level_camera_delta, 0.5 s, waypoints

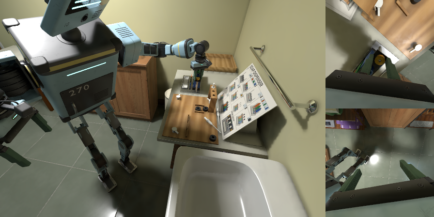R -374 361 275, 16 99 2, 8 1 -100, 110. L 240 526 960, 1 100 0, -96 1 -26, 35. Base. Camera 657, -1 64 77, 100 1 0

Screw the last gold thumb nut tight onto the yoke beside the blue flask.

R500500500 L500500500500535501488 B500500500
